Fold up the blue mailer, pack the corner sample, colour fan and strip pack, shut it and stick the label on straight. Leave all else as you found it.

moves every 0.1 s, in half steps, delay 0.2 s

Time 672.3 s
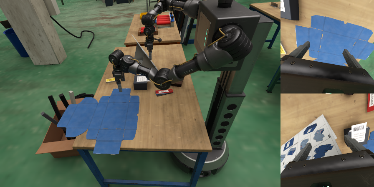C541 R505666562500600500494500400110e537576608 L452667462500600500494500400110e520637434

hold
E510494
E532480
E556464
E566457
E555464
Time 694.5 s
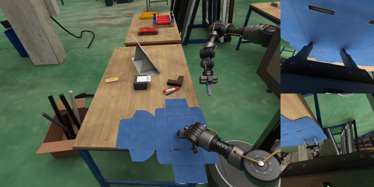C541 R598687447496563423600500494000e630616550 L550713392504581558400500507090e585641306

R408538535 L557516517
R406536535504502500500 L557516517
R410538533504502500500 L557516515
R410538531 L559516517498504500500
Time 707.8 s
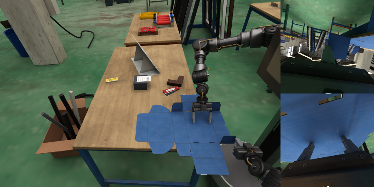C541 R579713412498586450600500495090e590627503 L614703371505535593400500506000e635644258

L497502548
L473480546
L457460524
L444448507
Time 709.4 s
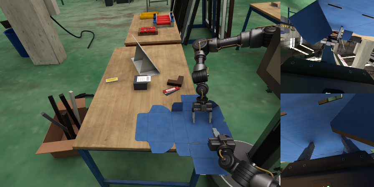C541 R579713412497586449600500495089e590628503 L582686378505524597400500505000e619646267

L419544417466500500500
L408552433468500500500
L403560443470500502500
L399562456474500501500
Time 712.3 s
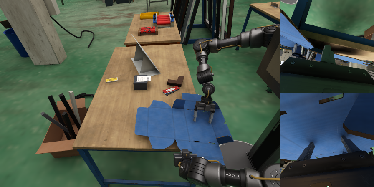C541 R580712412484585451599515495090e591629505 L538709362504563578400500505000e590635290

L505470558
L502468576
R502520500502500500500 L497478582
L492496579
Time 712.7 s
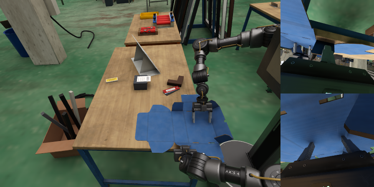C541 R580713412498586450600500495089e590627503 L539707366504563578400500505000e590635291

L492512573
L499528560
L507536550
L508538532
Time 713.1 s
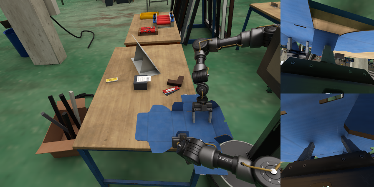C541 R580713412497586450600500495089e590627503 L539703381504563578400500505000e586637299

L503532518
L498522506
hold
hold
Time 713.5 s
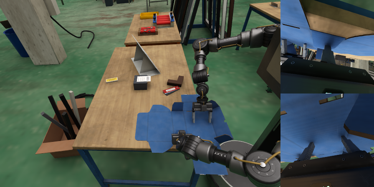C541 R580713412497586450600500495089e590627503 L540709390504563578400500505000e586641305

L497484488498502500500
L497464478498502500540
L496454468500502500540
L498460466500500498540
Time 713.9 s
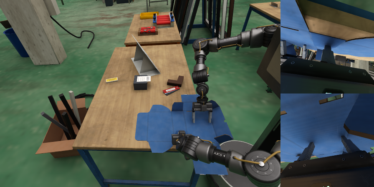C541 R580713412497586450600500495089e590627503 L540710390504563578400500506000e586641305

L496466460500500500540
L495474454502500500540
L499490452508502500540
L501504456514500497540
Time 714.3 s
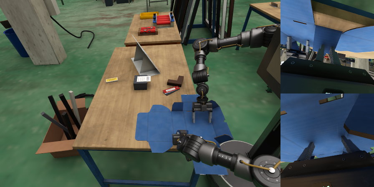C541 R580713412497586450600500495089e590627503 L540701384504563577400500506026e587636298

L506520462520500497540
L510528473524500499531
L510524503518500499500
L506512538
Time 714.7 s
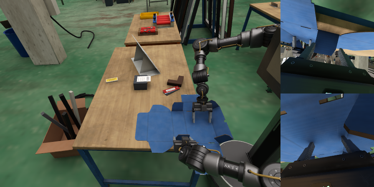C541 R580713412497586450600500495089e590627503 L540701375505557582400500506084e590637292

L504502562e491510523
L508498562
L520490539504500500500
L533478514510498497500
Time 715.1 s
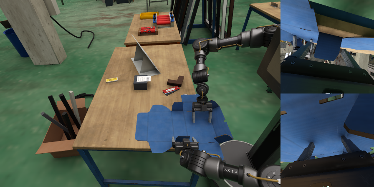C541 R580713412497586450600500495089e590627503 L542704380505550587400500506100e591642294

L540466500516496493497
L540456500519496487500
L544456501521494481483
L548460501523494477471
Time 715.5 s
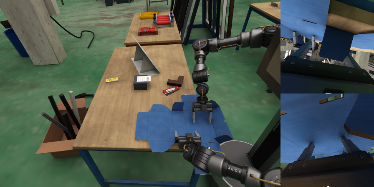C541 R580713412497586449600500495089e590627503 L547701385505547588400500505101e595644291

L556470501524494473500
L560482501522494471500
L560496501513494475500
L562510500505496480500
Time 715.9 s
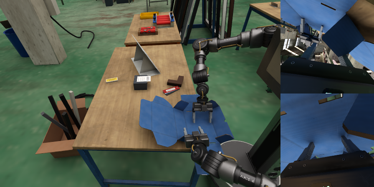C541 R580713412498586449600500496089e590627503 L556690385506531595401513502070e603648284

L562522500501498486500
L558530501
L538530500500500492500
L516524499
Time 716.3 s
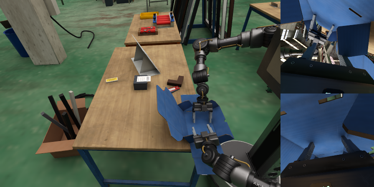C541 R580713412498586449600500496089e590628503 L566688385505524597403523500069e611652278

hold
hold
L500518502499498486492
L504518502499494480484
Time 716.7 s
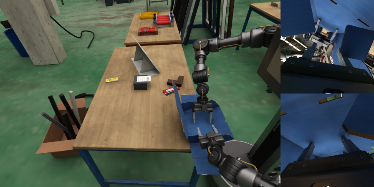C541 R580713412498586449600500496089e590628503 L573690385505524597403523499068e615654276

L504520502499494478500
L500516502499496480492
L500516500499498482500
L500514500499498486500
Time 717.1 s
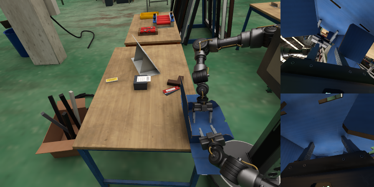C541 R580713412498586449600500496089e590628503 L574691386504524597405531496051e616655276

L500514500499498490500
hold
hold
hold
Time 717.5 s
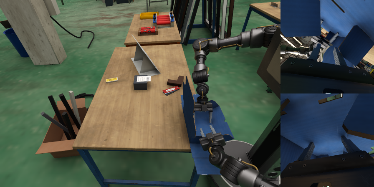C541 R580713412498586449600500496089e590628503 L575693386504524597408538494044e617656277

L492508500500502504504
L488508503501504512508
L486508501501506518500
L486514499501506516500e488492505
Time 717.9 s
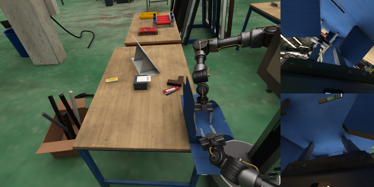C541 R580713412498586449600500496089e590628503 L575692386504524597407536495046e617656277

hold
hold
L494516498
hold
